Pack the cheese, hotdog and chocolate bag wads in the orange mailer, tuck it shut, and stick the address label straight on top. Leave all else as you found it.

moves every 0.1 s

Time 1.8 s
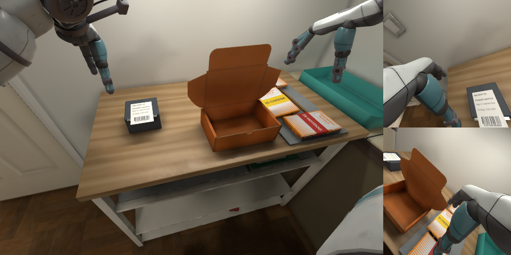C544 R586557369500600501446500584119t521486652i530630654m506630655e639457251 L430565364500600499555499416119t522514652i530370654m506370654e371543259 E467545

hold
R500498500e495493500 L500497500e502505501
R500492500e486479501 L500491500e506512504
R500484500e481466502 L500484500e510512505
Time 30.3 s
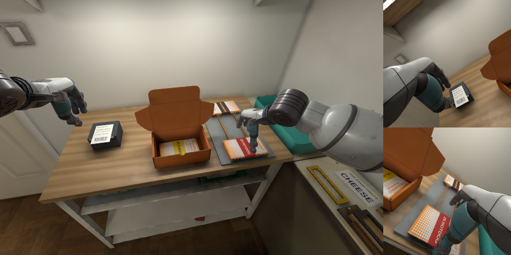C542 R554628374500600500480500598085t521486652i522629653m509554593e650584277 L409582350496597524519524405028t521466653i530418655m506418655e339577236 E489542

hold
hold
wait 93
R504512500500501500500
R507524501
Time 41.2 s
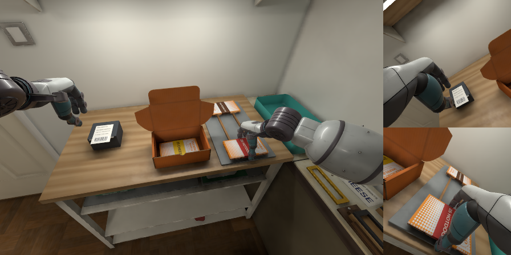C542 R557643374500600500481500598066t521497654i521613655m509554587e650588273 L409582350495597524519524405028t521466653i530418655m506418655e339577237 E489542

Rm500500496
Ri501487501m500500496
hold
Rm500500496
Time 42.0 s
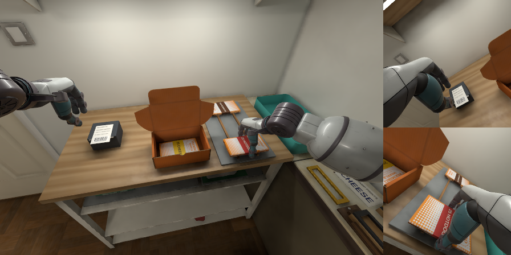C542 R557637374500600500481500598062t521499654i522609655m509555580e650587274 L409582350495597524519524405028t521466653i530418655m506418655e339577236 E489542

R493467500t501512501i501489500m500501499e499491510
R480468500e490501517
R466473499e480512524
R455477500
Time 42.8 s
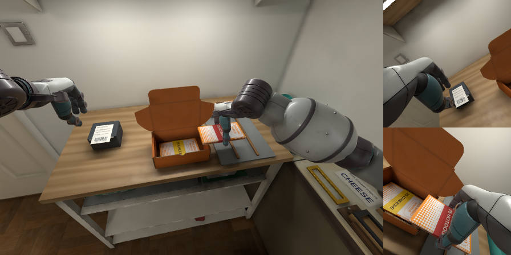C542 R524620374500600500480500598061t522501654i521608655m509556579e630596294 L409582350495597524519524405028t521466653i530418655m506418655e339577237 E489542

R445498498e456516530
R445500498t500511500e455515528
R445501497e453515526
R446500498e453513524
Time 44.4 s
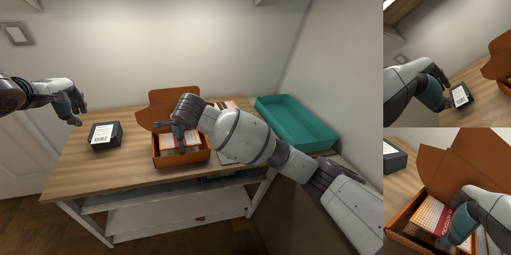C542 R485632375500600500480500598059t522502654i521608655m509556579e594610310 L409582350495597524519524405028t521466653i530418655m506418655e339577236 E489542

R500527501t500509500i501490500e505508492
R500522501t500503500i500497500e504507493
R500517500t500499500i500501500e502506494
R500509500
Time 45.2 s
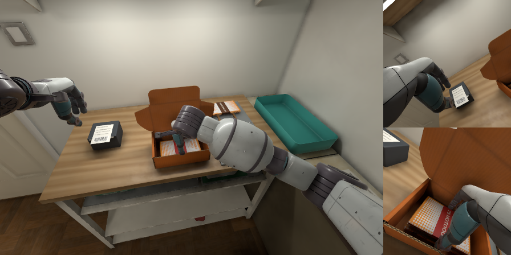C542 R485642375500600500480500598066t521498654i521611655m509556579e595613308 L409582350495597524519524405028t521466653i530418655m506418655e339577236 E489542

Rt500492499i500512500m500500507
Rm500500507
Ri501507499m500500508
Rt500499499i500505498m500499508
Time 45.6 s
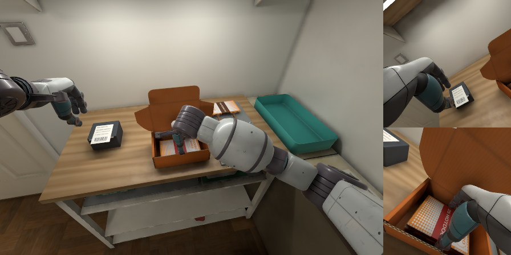C542 R485642375500600500480500598073t521494654i521619656m509555587e595613308 L409582350495597524519524405028t521466653i530418655m506418655e339577236 E489542

Rt500501500i500501500m500499505
R500498500t500507501i500494501m500500499
R500497500t500513502i500487502m500500496
R500494500
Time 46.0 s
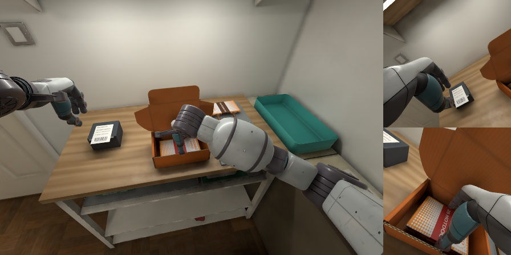C542 R485641375500600500480500598068t521495654i521614657m509555589e595613308 L409582350495597524519524405028t521466653i530418655m506418655e339577236 E489542

R500492500t500514502i500492500m500500496
R500490500t500513502i500497500m500500496
R500492499t500501501i500504499m500500496
R500494500t500498500i500506499m500500496
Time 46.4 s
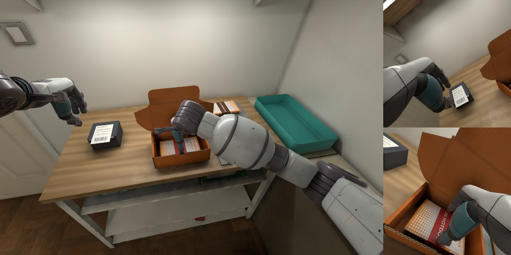C542 R485638375500600500480500598051t521507656i522603658m509555585e594612309 L409582350495597524519524405028t521466653i530418655m506418655e339577236 E489542

Rt500485497i500520496m500499500
Rt500491497i499517496m500500509
Ri499513497m500500510
R500500500t500501499i500505498
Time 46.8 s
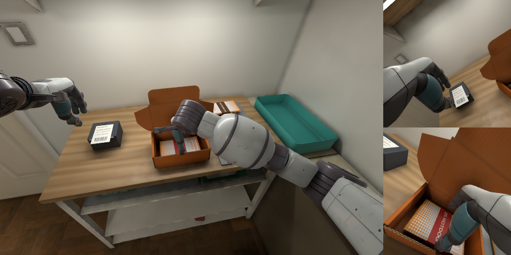C542 R485637375500600500480500598068t521496653i521615657m509554592e594612309 L409582350495597524519524405028t521466653i530418655m506418655e339577236 E489542

Rt500503500i500504498
Rt500504500i500505498
Rt500503500i500505498
R500500499t500504500i500505499m500500499
Rt500500499i500509498m499500500
Rt500500499i500505498m500500501
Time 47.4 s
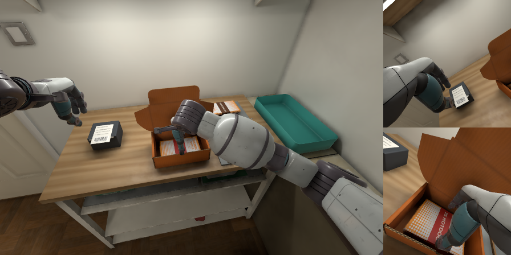C542 R485637375500600500480500598063t522502653i522617656m508554592e594612309 L409582350495597524519524405028t521466653i530418655m506418655e339577236 E489542

Rt500499500i500502498m500500501
Ri500500499
Ri500503498
R500495500i500505498
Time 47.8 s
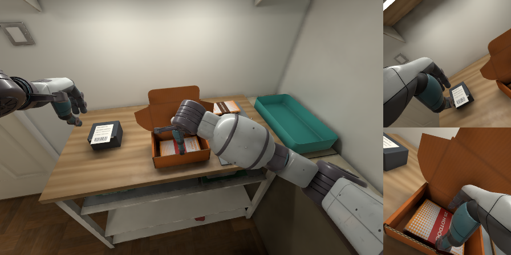C542 R485637375500600500480500598063t522501653i522614657m508554593e594612309 L409582350495597524519524405028t521466653i530418655m506418655e339577236 E489542

R500483499t500501500i500507498
R504472497t500507500i500503499m500500498
R515467493t500501500i500507498m500500499
R529469491t500491500i500508498
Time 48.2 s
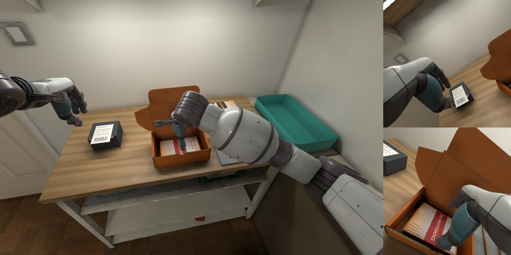C542 R487627373500600500480500598059t522505653i522614657m508554592e596609310 L409582350496597524519524405028t521466653i530418655m506418655e339577236 E489542

R542476492t499485500i499512497m500500501e539484491
R551485496t500486499i500513497e546483484
R554493503t500491499i500511497e548484480
R554499508i500506498e546485477
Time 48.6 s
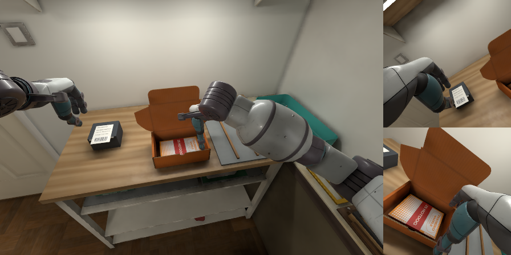C542 R506620372500600500480500598082t521488652i522626654m508554593e613603305 L409582350496597524519524405028t521466653i530418655m506418655e339577236 E489542

R554501511e544484476
R554500512e542482475
R554499512e541480474
R554499513500499500500
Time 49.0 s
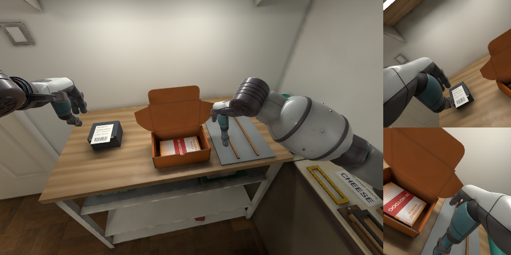C542 R529620376500600500480500598085t521486652i522629653m508554593e631595294 L409582350496597524519524405028t521466653i530418655m506418655e339577236 E489542

R553500516
R549502521
R542501531
R531502541
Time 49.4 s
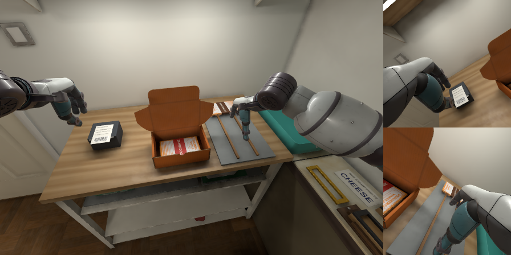C542 R549620385500600500479500598085t521486652i522629653m508554593e641588287 L409582350496597524519524405028t521466653i530418655m506418655e339577237 E489542

R516503550
R503504553e476506526
R493504555e469507531
R488503554501499500500e464507534
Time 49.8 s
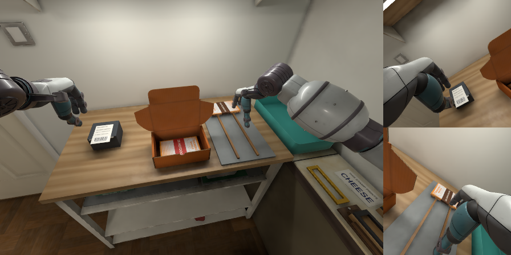C542 R553621407500600499479501598085t521486652i522629653m508554593e632590296 L409582350495597524519524405028t521466653i530418655m506418655e339577236 E489542

R485504554e461506534
R485503554e459502534
R485503554e458499533
R485503553e457496532
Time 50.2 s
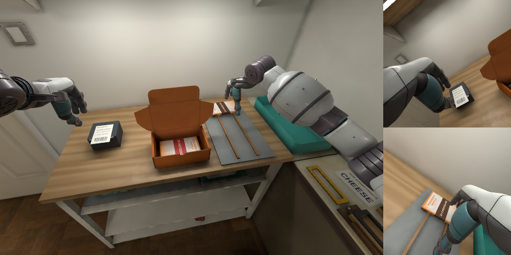C542 R548623429499600499478501598085t521486652i522629653m508554593e616591310 L409582350495597524519524405028t521466653i530418655m506418655e339577237 E489542

R485504553
R486504548502500499500
R490511532
R494513516
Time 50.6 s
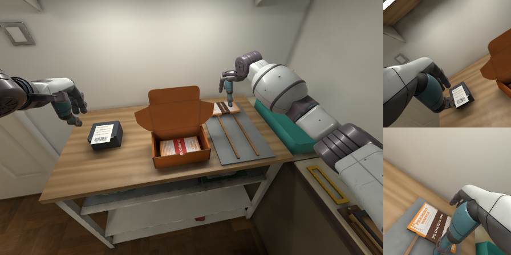C542 R543626447499600499478501598085t521486652i522629653m508554593e599588321 L409582350495597524519524405028t521466653i530418655m506418655e340577236 E489542

R498508506
hold
hold
hold
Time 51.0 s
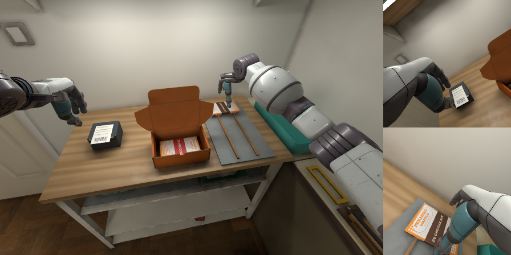C542 R543628449500600500478500598085t521486652i522629653m508554593e597589322 L409582350495597524519524405028t521466653i530418655m506418655e339577237 E489542

hold
R500501500
hold
R500500500
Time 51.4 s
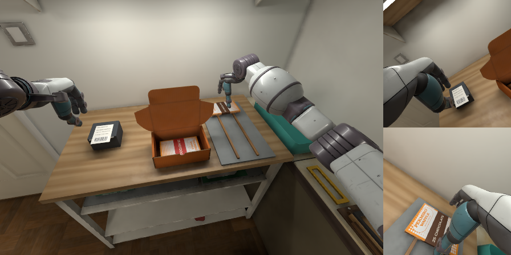C542 R542628449500600500478500598085t521486652i522629653m508554593e597589322 L409582350495597524519524405028t521466653i530418655m506418655e339577236 E489542

hold
hold
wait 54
R500512500
R501524500
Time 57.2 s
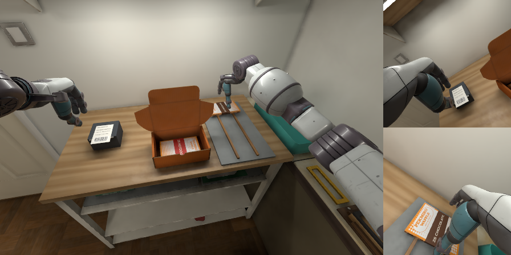C542 R543631449500600500478500598085t521486652i522629653m508554593e597590322 L409582350495597524519524405028t521466653i530418655m506418655e339577237 E489542

R501531500
R501527500t500502501i500492502
R500524500t500505502i500489502
R499519500t500508501i500487501
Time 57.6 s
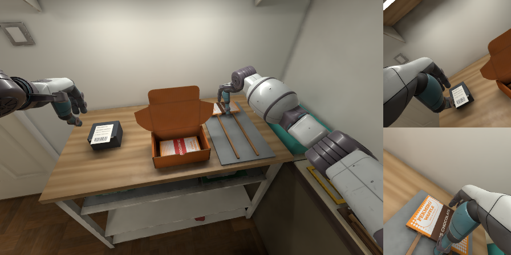C542 R543642449500600500478500598077t522490653i522620655m508554593e596594320 L409582350495597524519524405028t521466653i530418655m506418655e339577236 E489542

R499512500t500510501i500489500
Rt500508500i500496500
Rt500504501i500496501m500500499
Rt500509503i500491502m500500496
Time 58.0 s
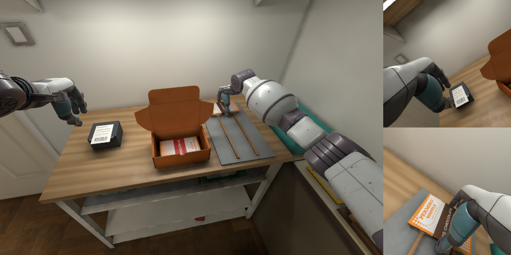C542 R543644449500600500478500598071t522494653i522616654m508554592e595595320 L409582350495597524519524405028t521466653i530418655m506418655e339577236 E489542

Rt500513503i501485502
Rm500500496
Rt500514502i501486501m500500496
Rm500500496
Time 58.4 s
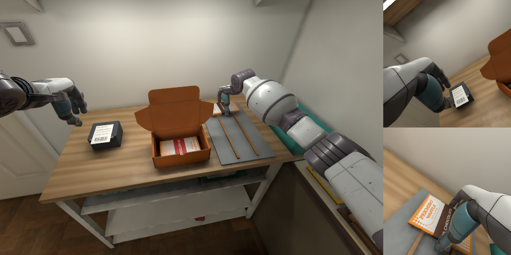C542 R543643449500600500478500598066t521497654i522613655m508555587e595595320 L409582350496597524519524405028t521466653i530418655m506418655e339577237 E489542

Rm500500496
Rm500500496
hold
R500501500i500488501m500500496
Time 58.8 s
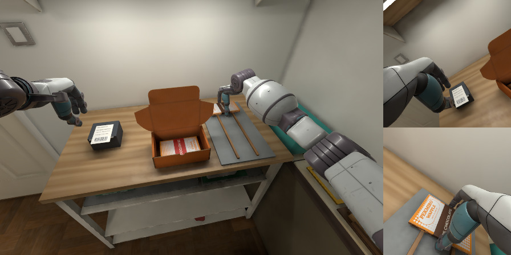C542 R543643449500600500478500598064t521499655i522612655m509555583e595595320 L409582350495597524519524405028t521466653i530418655m506418655e339577237 E489542

R500499500
R500489500e504493502
R500478499t501511501m500501498
R501468496
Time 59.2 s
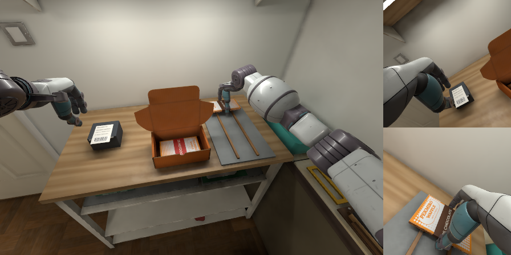C542 R543638449500600500478500598062t522500655i521610656m509555579e597593320 L409582350496597524519524405028t521466653i530418655m506418655e339577236 E489542

R502469489
R506473475
R510482460
R513489450e544504472
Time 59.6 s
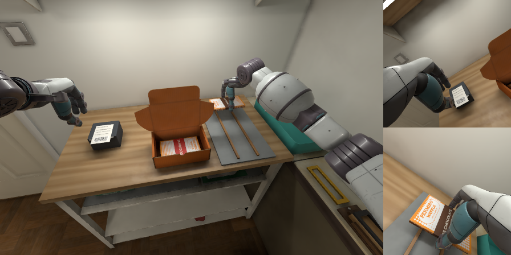C542 R545629439500600501478499598061t522501655i521610656m509556578e607592315 L409583350496597524519524405028t521466653i530418655m506418655e339577236 E489542

R513491447e544502470
R513492445e543499469
R513493445e541497468
R513493446e539494468
